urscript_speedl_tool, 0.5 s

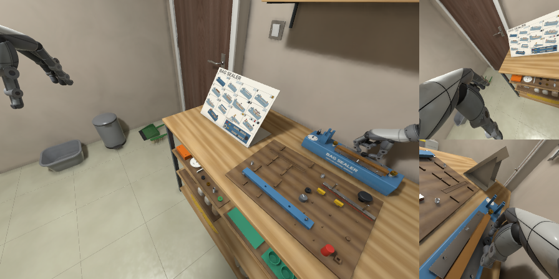R 650 493 488, -1 100 3, -61 -3 79, 13, tips 16 30 122, 18 71 124, 7 47 80, -11 44 71. L -374 154 357, 0 100 0, -6 0 -100, 104, tips 9 10 133, 25 -112 135, 6 -113 135, -11 -113 131. Base. Camera 568, 0 65 76, 100 0 0

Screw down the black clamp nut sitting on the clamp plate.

speedl(in_tool([0.001, 0.001, 0.000, 0.00, 0.00, -0.02]), a=5) # right
rq_move(223) # right
set_thumb([0.000, 0.000, 0.000]) # right
set_index([0.000, 0.000, 0.000]) # right
set_middle([0.000, 0.000, 0.000]) # right
set_ring([0.000, 0.000, 0.000]) # right
speedl(in_tool([-0.001, 0.001, 0.000, 0.00, 0.00, 0.00]), a=5) # left
rq_move(0) # left
set_thumb([0.000, 0.000, 0.000]) # left
set_index([0.000, 0.000, 0.000]) # left
set_middle([0.000, 0.000, 0.000]) # left
set_ring([0.000, 0.000, 0.000]) # left
set_base([0.000, 0.000, 0.000])
